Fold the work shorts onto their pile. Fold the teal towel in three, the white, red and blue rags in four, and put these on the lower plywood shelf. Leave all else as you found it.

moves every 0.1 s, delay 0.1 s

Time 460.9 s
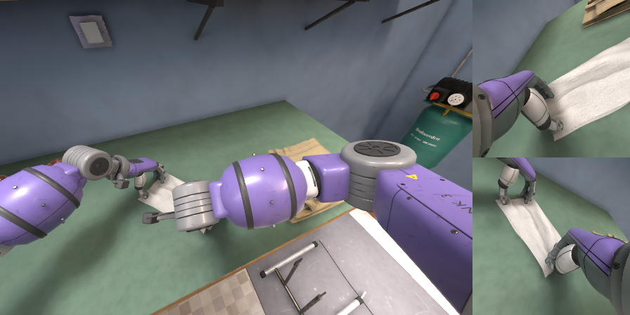C542 R481619317496599490499510600000t514549621i521554626m503554626r487548622e558558304 L437623351501600501457501410047t515483624i520427625m504416625r487419622e399574260 E495542

R500501501 Li500504500m500507500r500509500
Lt500497499m500507500r500509500
L500504500t500499500i500502500r500507500
Lr500505500
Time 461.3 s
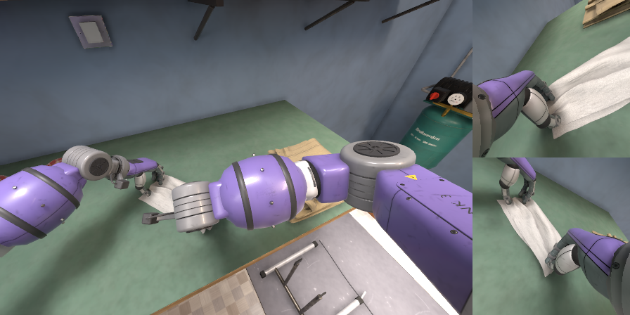C542 R481619317496599490499510599000t514549621i521554626m503554626r487548622e558559304 L437623351501600501457502410039t515480624i521431625m504422625r487428622e399574260 E495542

hold
Lt500500501r500502500
R500501501503501500500
R500503502505503499500 Lm500502500r500501500
R500504501506503498500 Li500500501r500501500
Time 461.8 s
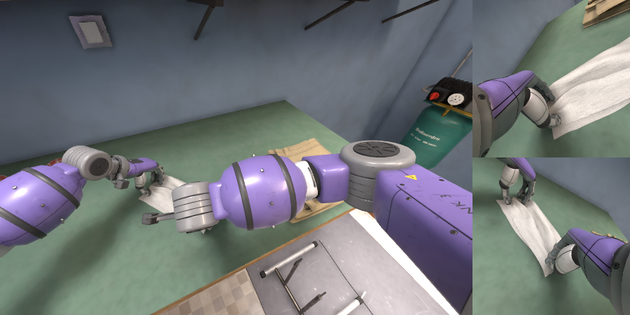C542 R481620318496600493500507600000t514549621i521554626m503554626r487548622e557559303 L437623351501600501457502410038t515481625i521431625m504424625r487432622e399574260 E495542

R501504501507503498500 Lr500502500
R501503502507503498500e492500500 Lm500501500
R500503502507504499500 Lt500499500i500501500m500502500r500502500
R500503501508504499500
